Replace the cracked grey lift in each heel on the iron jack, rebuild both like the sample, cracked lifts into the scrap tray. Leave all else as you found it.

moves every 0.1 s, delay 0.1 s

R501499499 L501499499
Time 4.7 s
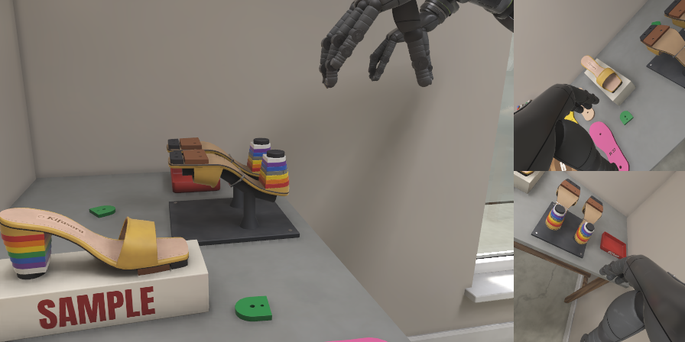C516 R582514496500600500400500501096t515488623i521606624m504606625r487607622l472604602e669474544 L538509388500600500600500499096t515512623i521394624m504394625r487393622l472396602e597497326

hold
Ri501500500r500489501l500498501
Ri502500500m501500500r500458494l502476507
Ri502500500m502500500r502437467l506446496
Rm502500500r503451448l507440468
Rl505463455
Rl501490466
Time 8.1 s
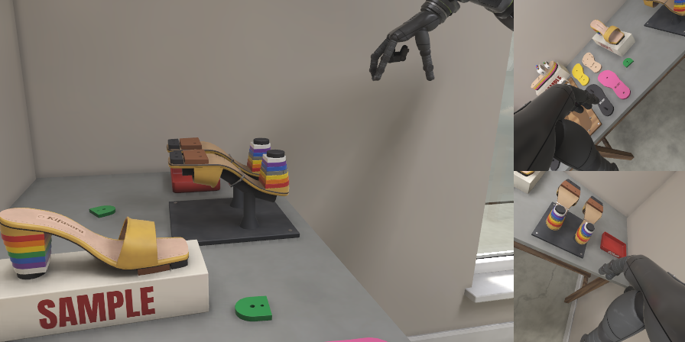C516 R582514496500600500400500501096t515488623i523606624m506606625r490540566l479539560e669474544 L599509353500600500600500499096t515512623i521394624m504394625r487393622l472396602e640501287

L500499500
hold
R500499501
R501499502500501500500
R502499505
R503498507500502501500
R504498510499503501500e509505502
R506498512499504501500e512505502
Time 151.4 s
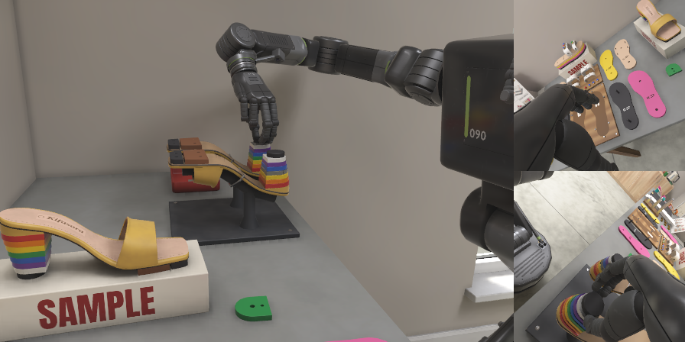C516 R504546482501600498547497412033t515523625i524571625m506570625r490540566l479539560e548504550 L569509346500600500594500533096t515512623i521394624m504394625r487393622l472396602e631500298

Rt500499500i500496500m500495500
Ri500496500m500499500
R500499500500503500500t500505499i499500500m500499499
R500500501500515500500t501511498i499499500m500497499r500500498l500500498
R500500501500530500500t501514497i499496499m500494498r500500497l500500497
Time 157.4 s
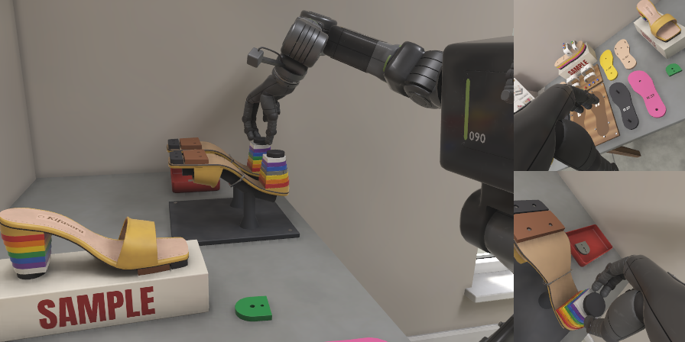C516 R504546482499600502440498580036t514521625i524572625m506572626r491541557l479541552e537490537 L569509346500600500594500533096t515512623i521394624m504394625r487393622l472396602e630502298

Rt501497500l500499505
R501499500500498500500m501500499l500500502
R501499501500487500500r500500502l500500502
R500499501500472500500r500500502
R500500501500457500500r500500502
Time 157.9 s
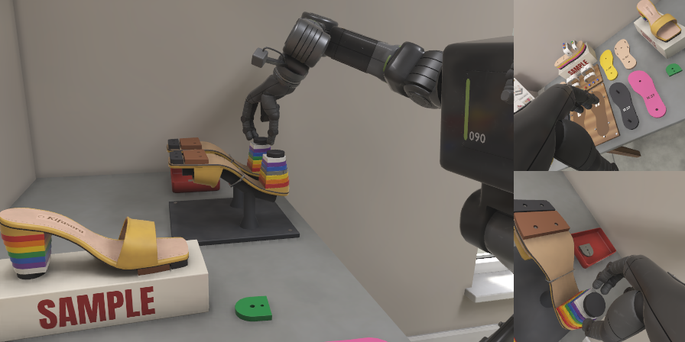C516 R504547482499600502426498567043t515518625i524576625m507575625r490540564l478539558e540493541 L569509346500600500594500533096t515512623i521394624m504394625r487393622l472396602e630502298

R501500501499448500500r500500502l501500502
R501499501499444500500
R501499501500446501500
R500499500500447501500
R500500500499448500500
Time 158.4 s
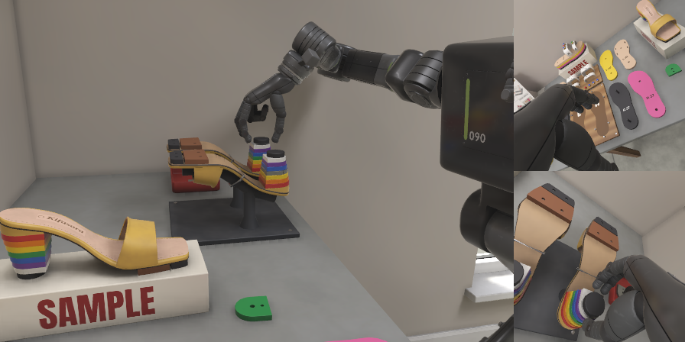C516 R504547482498600501401498489043t515518625i524576625m507575625r490540566l479539560e557508557 L569509346500600500594500533096t515512623i521394624m504394625r487393622l472396602e630502298

R500499500499449500500
R499499500499451500500
R499499500499451500500
R499500500499450500500
R499499500500449500500t500502500i500499500m500499500
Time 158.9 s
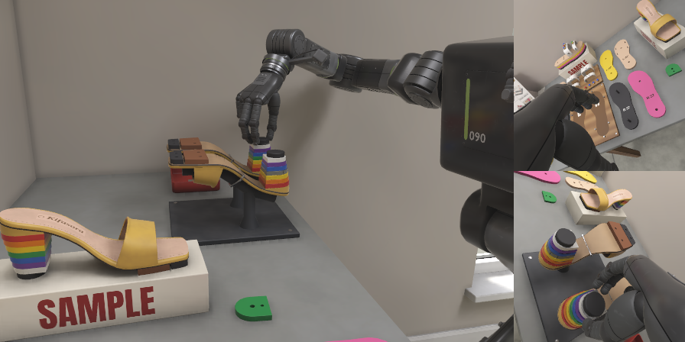C516 R504547482499600499447498415043t515518625i524576625m507575625r490540566l479539560e566516561 L569509346500600500594500533096t515512623i521394624m504394625r487393622l472396602e630502298

R500499499500447500500t500506500i500495500m500496500e473477487 Le500500501
R500499499500443500500
R500499499499449501500t500505500i500495500m500496500e467473479 Le500500501
R500501499499459500500t500505500i500495500m500496500 Le503499500
R500498500500486500500t500500499i500495500m500496500
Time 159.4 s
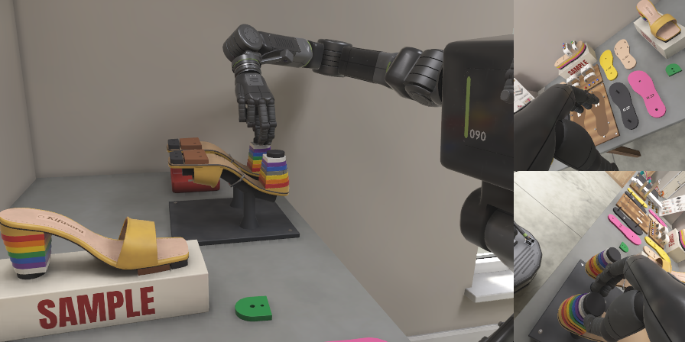C516 R504547482501600498539498408032t515523625i524570625m507570625r490540566l479539560e550504552 L569509346500600500594500533096t515512623i521394624m504394625r487393622l472396602e630501298

R501499500500514500500i500500499m500496500
R501499501500538501500i500501500m500498501
R501499501500552501500t500507500i500497500m500499500
R501499500500555500500t501511498i499494499m499497498r500500498l500500498
R500499500500553500500t501513498i499493499m499493497r500500497
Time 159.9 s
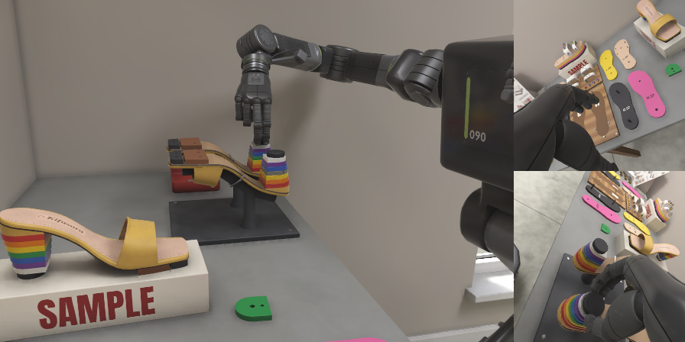C516 R504547482500600498479498402030t514525624i524569626m507569626r490540565l479539559e561512559 L569509346500600500594500533096t515512623i521394624m504394625r487393622l472396602e631501298

R500499499500551501500i499493498r500500497l501500497
R500499499500550501500r500500497
R500499499500550500500m500495499r500500497l501501497
R499499499499550500500r500500497
R499499499500550500500
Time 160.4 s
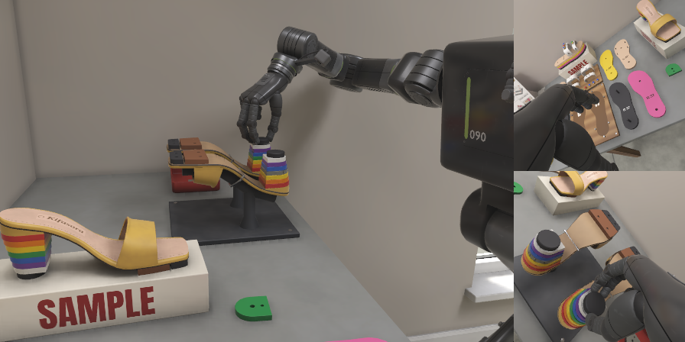C516 R504547482498600499411498455028t514525624i524568625m506569626r490540561l479540555e565515561 L569509346500600500594500533096t515512623i521394624m504394625r487393622l472396602e631501298

R499499500500551500500r500501497l500500498e469472484 Le500500501
R499499500500553500500
R499499500500555500500e456455466
R499499499500557500500m500496499r500501498l500500499
R499498500500553500500t501505499i499497499m500498499r500500499
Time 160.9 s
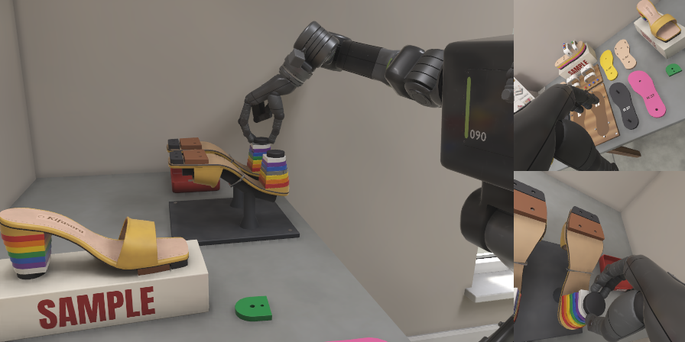C516 R504547482498600501411498546028t514525624i524568625m506568626r490541558l479540553e545497547 L569509346500600500594500533096t515512623i521394624m504394625r487393622l472396602e630502298

R500499500500544500500t501500500i500501500m500501500r500500501l500500501
R500499500500521500500t501499500m500501500l500500501
R500499500500491500500t501499500i500502500m500502500r500500501e505501504
R501500501500466499500t501498500i500503500m500502500
R502500502500451499500t500497500i500504500m500503500
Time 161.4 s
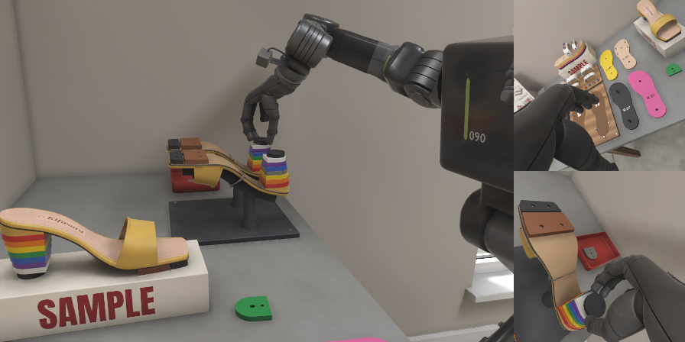C516 R504547482499600501420498559033t514522625i524570625m506571626r490541558l478540553e542494543 L569509346500600500594500533096t515512623i521394624m504394625r487393622l472396602e630501298

R501499501500445500500t500494500i500505500m500505500r500500502l500500502
R500499501499444501500t501496500i500504500l500500503
R500499500499446501500t501498500r499501504l500500503
R500499500500449500500r500500504l500500503
R500499500500449500500r500501503
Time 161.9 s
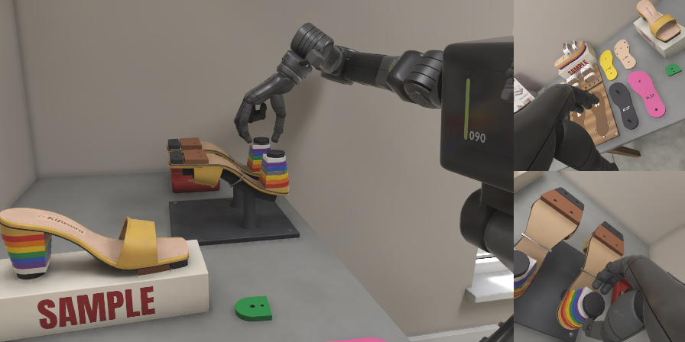C516 R504547482498600500405499469043t515518625i524575625m506576626r490541562l478540557e562513560 L569509346500600500594500533096t515512623i521394624m504394625r487393622l472396602e630501298

R499499500499450500500r500500502
R499500500499451500500r500500502l501500501
R499499500499451500500
R500499500499449500500r500499501
R500499500499447500500r500499501l500499501e477481490
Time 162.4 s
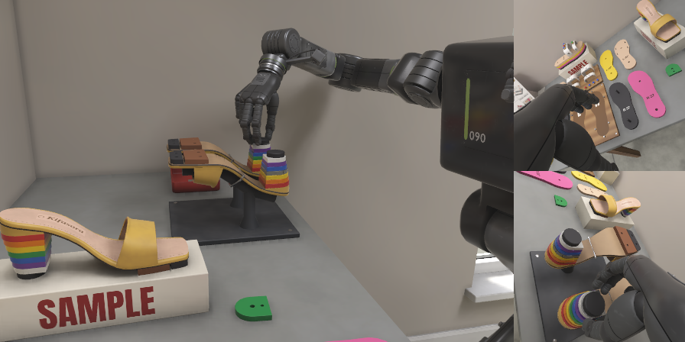C516 R504547482499600499455498410043t515518625i524575625m506576626r490541565l479540558e565516561 L569509346500600500594500533096t515512623i521394624m504394625r487393622l472396602e630501298

R500500499500445500500e469473484 Le502498501
R500499499500447501500t500505500i499496501m500494500
R500499499500454501500e468476478 Le500502500
R500500499499467500500t500505500i500495500m500494500
R500498499500484500500t500505500i500493500m500494500
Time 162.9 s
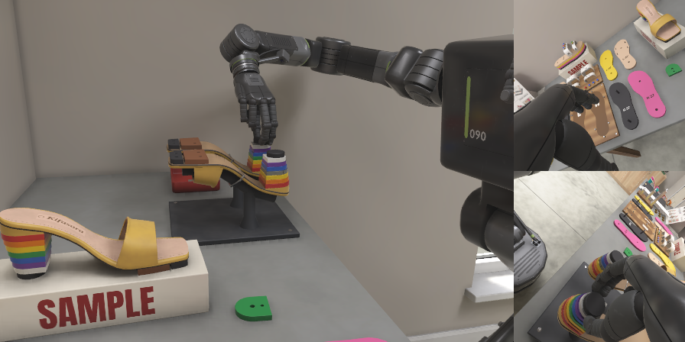C516 R504547482501600498541498409035t515522625i523572626m506571626r490540566l478539559e551504553 L569509346500600500594500533096t515512623i521394624m504394625r487393622l472396602e631501298

R501499500500495500500t500505500i500493500m500494500
Rt500500499i500493500m500494500
Rt500505499i500497499m500498499
R500500501500507500500t501510498i499496498m500496498r500500498l501500498
R500500501501520500500t501514497i499495498m500495497r500500497
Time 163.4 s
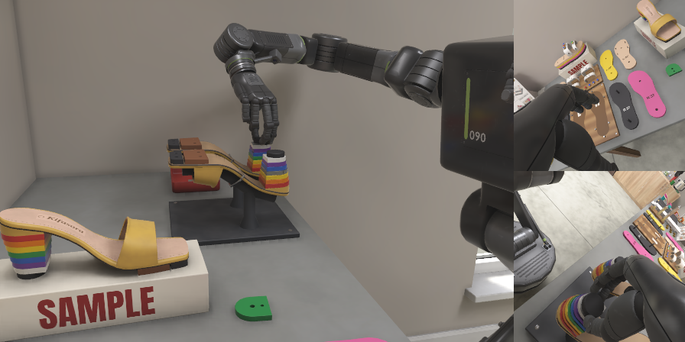C516 R504547482501600498546498411029t515523624i524567626m506567626r490540566l479539559e548503551 L569509346500600500594500533096t515512623i521394624m504394625r487393622l472396602e631501298

R500499501501534500500r500500497l501501497
R501499501500547500500r500500497
R501499500500554501500t502511498m500494498r500500497l501500498
R501499500500554501500i499493498r500500497l500500498
R500499500500552500500
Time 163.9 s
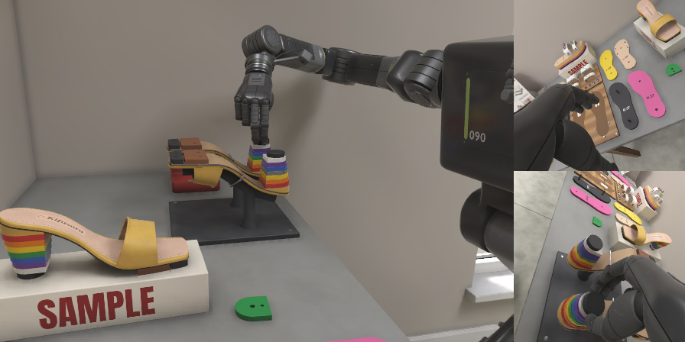C516 R504547482499600499469499405028t514525624i524568626m507568626r490540561l479540555e563514560 L569509346500600500594500533096t515512623i521394624m504394625r487393622l472396602e631501298

R500499500499552500500m499493498r500500497l500500498
R501499499500551501500
R501499499500550500500t503511498r500501498l500501498
R500499499500551500500
R500499499500552500500e472474486
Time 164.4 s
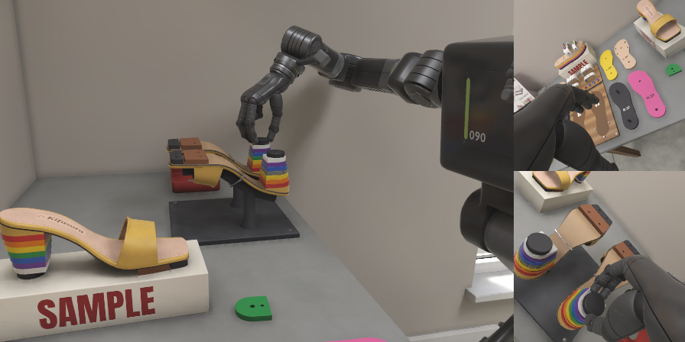C516 R504547482498600499409498458028t514524624i524567625m506567626r491540558l479540552e565516561 L569509346500600500594500533096t515512623i521394624m504394625r487393622l472396602e630501298

R500499499500553500500r499501499l500501499
R500499499501554500500e455457469
R500499499501556499500
R500499499501555499500t502507499i499496500m500496499
R500499499501547500500t500501500i500499500m500499500e466470461
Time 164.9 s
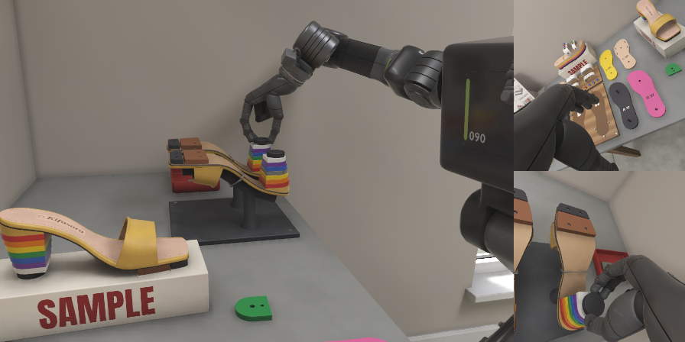C516 R504547482498600500413498550028t515524624i524567625m506567626r490541557l478542551e547499549 L569509346500600500594500533096t515512623i521394624m504394625r487393622l472396602e630501298

R500499499501529500500t500499500i500501500m500501500
R501499500501500499500t501499500i500502500m500501500
R501499501501473499500t501498500i500503500m500502500
R501499502500455499500t500497500i500503500
R501499501500446500500t500494500i500507500m500507499r500500502l500499501
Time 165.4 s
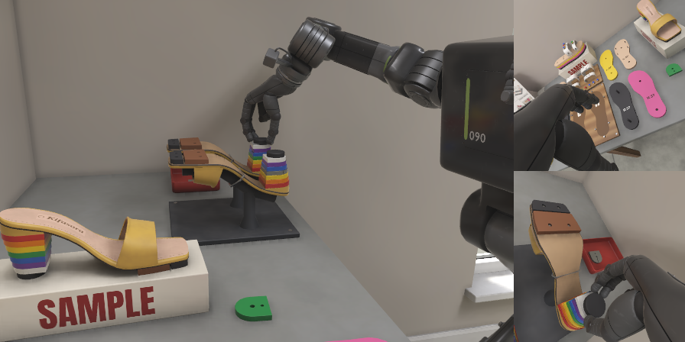C516 R504547482498600501418498557034t515522625i524570626m506570626r490541557l478542551e541494542 L569509346500600500594500533096t515512623i521394624m504394625r487393622l472396602e630501298

R501500501500444500500t500496500r500500504l501497503
R501500501500446500500r500499503l501498505
R500499500500448500500m500501500r500499506l500499503
R500499500500448500500l500500502
R500500500499450500500t500501500r500500504l500500502
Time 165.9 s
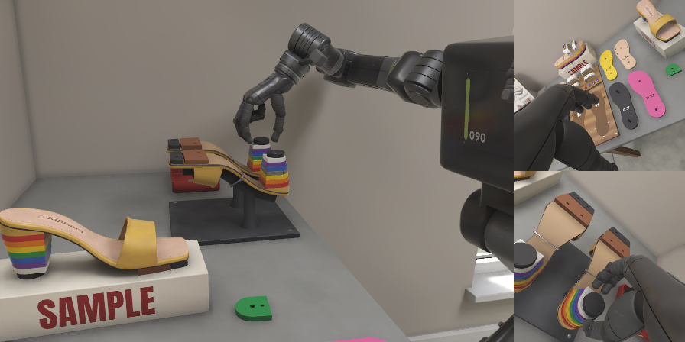C516 R504547482498600500406498465044t515517625i524576626m506576625r490540563l478539556e561513559 L569509346500600500594500533096t515512623i521394624m504394625r487393622l472396602e630501298

R499500500499451500500r500500502
R499499500499451500500l501500502
R499499500499449500500
R499499499500449500500t500504500i500496500m501497500l500500502
R500499499500446500500t500506500i500494500m501495500l500500501e471476485 Le500500501
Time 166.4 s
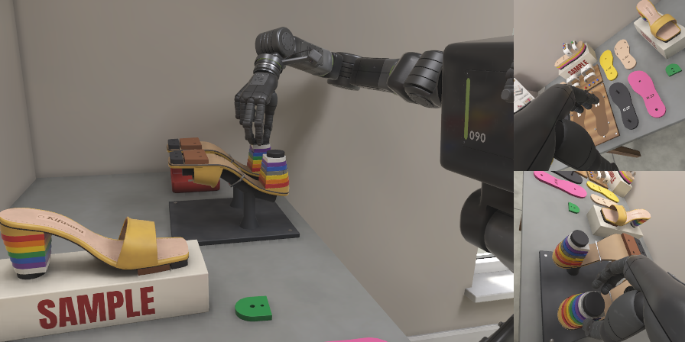C516 R504547482500600498476498403042t515519625i524575626m506575625r490540566l479539559e561513559 L569509346500600500594500533096t515512623i521394624m504394625r487393622l472396602e630501298

R500499499500445500500i500494500m500495500
R500499499499451501500t500505500i500494500m500495500e468474478
R500500499499466500500t500505500i500494500m500495500
R500499500500495500500t500500499i500493500m500495500
R501499500500522500500t500502499i499497499m500499499
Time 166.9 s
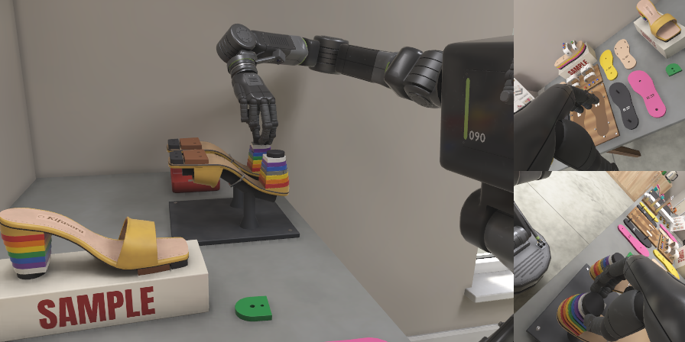C516 R504547482501600498540498408030t515523625i525568626m507568626r490540566l478539559e549504552 L569509346500600500594500533096t515512623i521394624m504394625r487393622l472396602e630502298

R501499501501543501500t500507498i499496498m500499499
R501499501500553501500t501513498i499495498m500497499r500500497l501501498
R501499500500554501500t502514497i499492498m500494498
R500499500499552500500r500500497l501500497
R500499499499550500500r500500497l500500498
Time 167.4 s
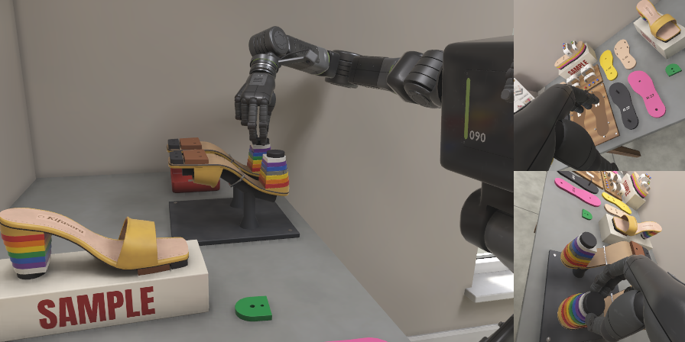C516 R504547482499600499457498410028t514525624i525568626m507569625r490540563l479540557e564515561 L569509346500600500594500533096t515512623i521394624m504394625r487393622l472396602e630502298

R500499499500550500500i498492498l500500498
R500499499500549500500m499494498r500500497l500500498
R500499499500551500500
R499499499500552500500t503512497r500501497l501501498
R499499499500552500500e466468481
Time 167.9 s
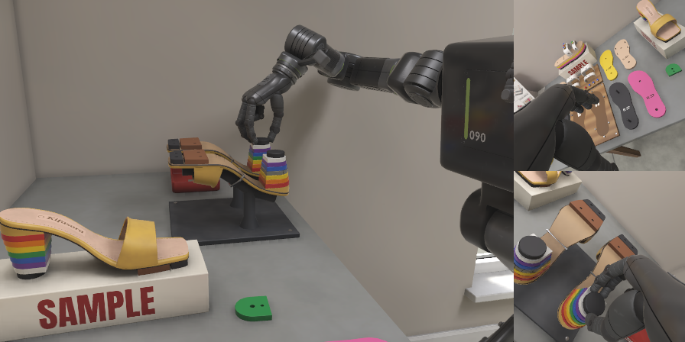C516 R504547482498600500405498468028t514525624i524568626m506568625r490540559l479540554e564515561 L569509346500600500594500533096t515512623i521394624m504394625r487393622l472396602e630502298

R499498500500554500500r500501498l500501498
R499498500500555500500e455454463
R499499499500557500500t502510498i499494499m500496499 Le503499500
R500498500501551500500t501504500i500498500m500499500
R500498500501541500500t499500500i500501500m500501500r500500501l501500501
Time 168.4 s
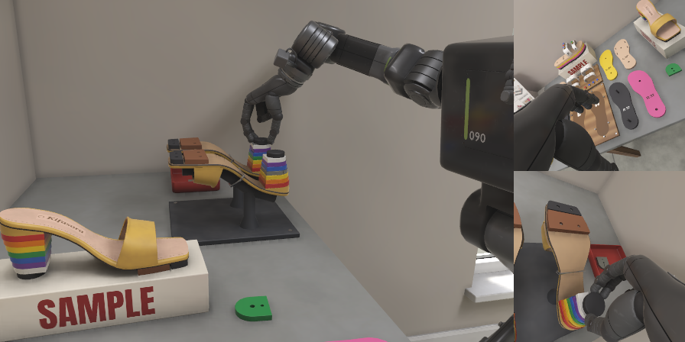C516 R504547482498600501419498559029t514524624i524567626m506568625r490541557l478541552e544496546 L569509346500600500594500533096t515512623i521394624m504394625r487393622l472396602e630501298

R500499500500524500500t500499500i500501500m500501500
R500499500500510499500t501499500i500502500m500502500
Rt501498500i500503500m500502500
Rt501495500i500506500m500505500r500500501
Ri499506500m500505500r500499504l500500502
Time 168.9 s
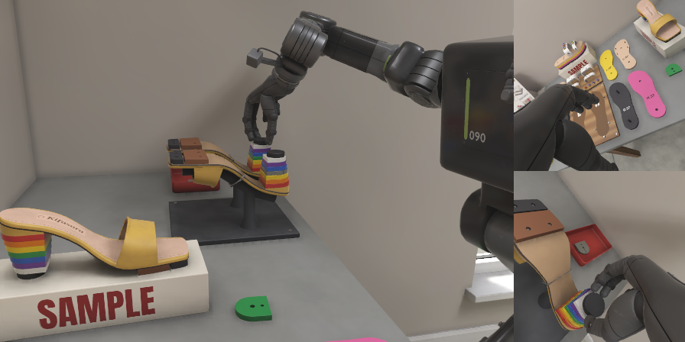C516 R504547482499600502440498580035t514522625i525571626m506571625r490541558l479541553e537491537 L569509346500600500594500533096t515512623i521394624m504394625r487393622l472396602e631501298

Rl500499503
Rr500500504l500499503
R500499500500493500500r499501503l500500503
R500499500499480500500r500500502l500500502
R501499501499466500500r500500502l500500502e523514527
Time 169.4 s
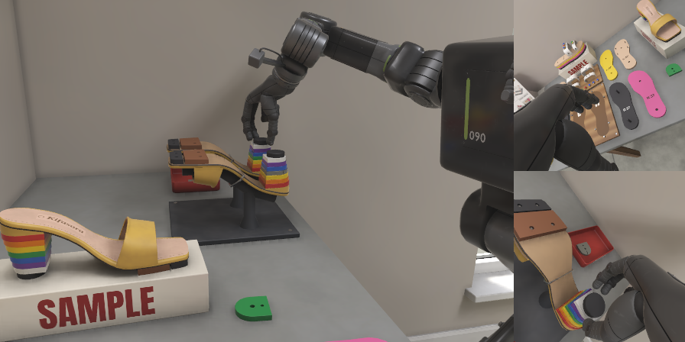C516 R504547482499600502431498572043t515518624i524576626m506576626r490541564l479540557e539492539 L569509346500600500594500533096t515512623i521394624m504394625r487393622l472396602e631501298

R501500502500453500500r500500502
R501500501500446501500
R501500501500445501500l500499501
R501499501500446500500
R500499500500447500500
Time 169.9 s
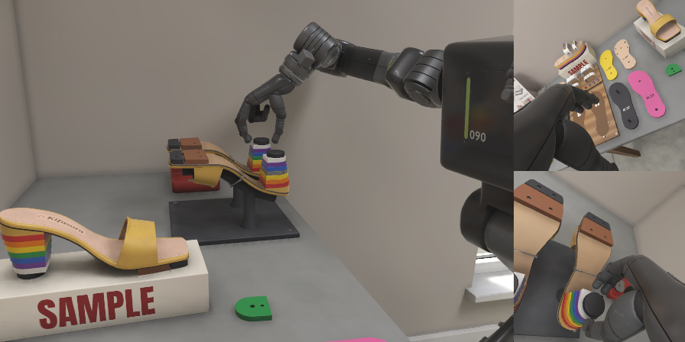C516 R504547482499600501400499491043t515517624i524576626m506576626r490540566l478539559e558509558 L569509346500600500594500533096t515512623i521394624m504394625r487393622l472396602e631501298

R499499500499448500500
R499499500499449500500
R499499500499451500500
R500499500499451500500
R500499500499450500500
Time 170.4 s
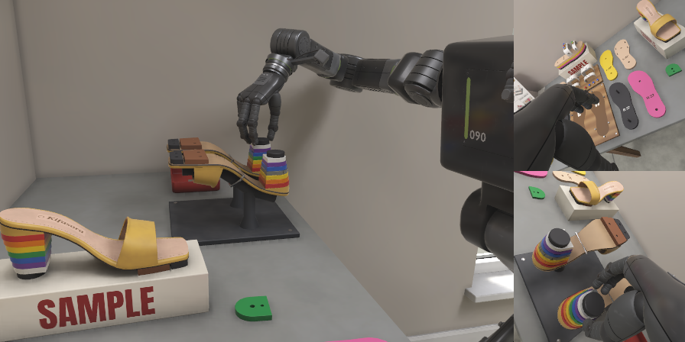C516 R504547482499600499438499422043t515517624i524576626m506576626r490540566l478539559e566516561 L569509346500600500594500533096t515512623i521394624m504394625r487393622l472396602e631501298

R499499499500448500500t500504500i500495500m500496500
R499500499500445500500t500505500i500494500m500495500e469475484 Le500500501
R500500499500445500500t500505500i500493500m500495500
R500498499499452501500t500505500i500493500m500495500
R500500499499469500500t500504500i500498500m500495500e479485484
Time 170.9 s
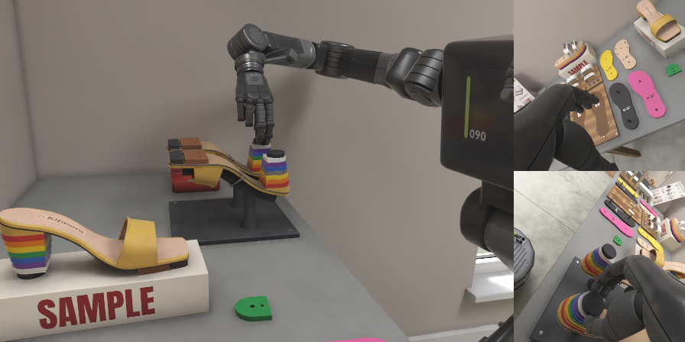C516 R504547482501600498526498403033t515522625i524570626m506570626r490540566l478539559e554507555 L569509346500600500594500533096t515512623i521394624m504394625r487393622l472396602e631501298

R500499500500498500500t500500499i500499499m500495500
R501499501501525500500m500497500
R501499501501544500500t500506499i500494499m500498499
R501499501500553500500t501511499i499492499m500496498r500500497l501500498
R501499501500555501500t502513498i499491498m500494497
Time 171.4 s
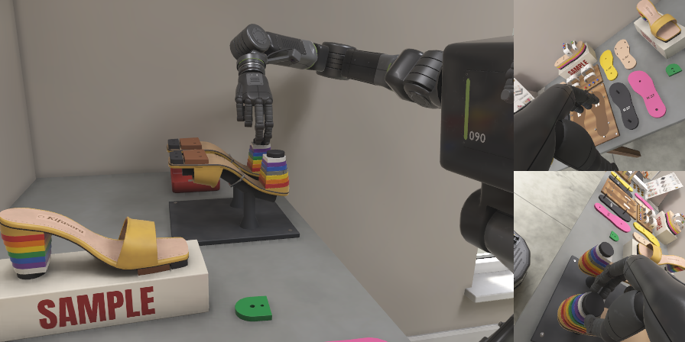C516 R504547482501600499492499400029t514524624i524567626m506568626r490540565l478539559e559511558 L569509346500600500594500533096t515512623i521394624m504394625r487393622l472396602e631501298

R500499500500553501500m500493497r500500497l501501497
R500499499500551501500r500500497
R500499500499550501500r500500497l501500498
R500499500500550501500r500500497l500500498
R500499500500551500500
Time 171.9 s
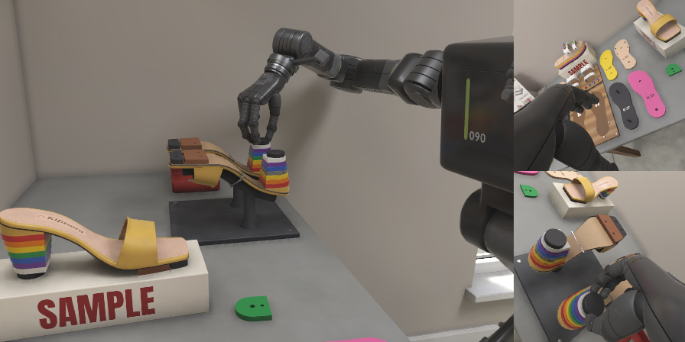C516 R504547482498600499416498445028t515525624i525567626m506568625r490540561l479540555e566516561 L569509346500600500594500533096t515512623i521394624m504394625r487393622l472396602e631501298

R500499499500551500500r500501497l500500498
R500499499500552500500e466466481
R500499499500554500500r500501498l500501498
R500499500500556500500e456453464
R500499499500556500500t502509499i499494499m500495499r500501499
